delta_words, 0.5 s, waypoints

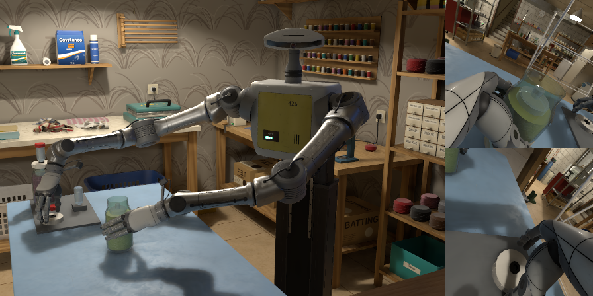R -621 635 1619, 0 100 0, -17 0 -99, 89, tips 10 0 134, 25 105 136, 6 105 136, -11 43 72. L -332 592 1419, -68 50 54, 62 0 78, 91, tips 10 3 134, 25 -104 136, 6 -106 135, -11 -106 131. Base. Camera 674, 0 23 97, 100 0 0

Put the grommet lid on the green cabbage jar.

R down 12 away 1 tipaway 0 close 21t501508500i500492500m501490500r500500500 L down 1 close 25t502480500i500515500m500510500r500512500 B500500500
